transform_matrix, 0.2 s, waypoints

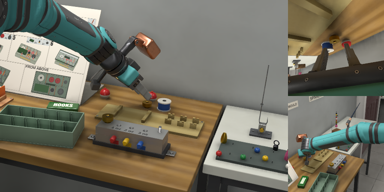R 828 173 51, 65 -22 -73, 33 95 0, 42. Camera -188 -631 581, 73 57 -39, 64 -77 6
matrix: -0.688 0.327 0.648 0.828 0.238 0.945 -0.224 0.173 -0.686 0.001 -0.728 0.051; gripper: 0.042

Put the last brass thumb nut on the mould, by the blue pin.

matrix: -0.675 0.356 0.646 0.829 0.255 0.934 -0.248 0.173 -0.692 -0.003 -0.722 0.051
